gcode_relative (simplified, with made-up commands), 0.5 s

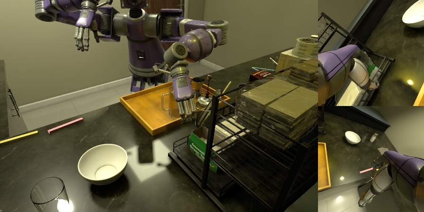R 415 -104 292, 0 0 -100, 100 0 0, 96, tips 15 -12 123, 21 106 124, 4 106 125, -13 107 122. L 636 335 119, 7 20 -98, -95 -27 -12, 46, tips 15 -16 124, 21 -78 126, 4 -77 125, -12 -78 122. Camera 1270 393 560, -82 -19 -53, -22 98 -2

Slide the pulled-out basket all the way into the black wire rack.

T1 G91 G1 X0.0 Y0.1 Z0.0
T2 G91 G1 X-9.6 Y-10.7 Z-46.7 A-6.9 B-1.1 C19.4 S46.6
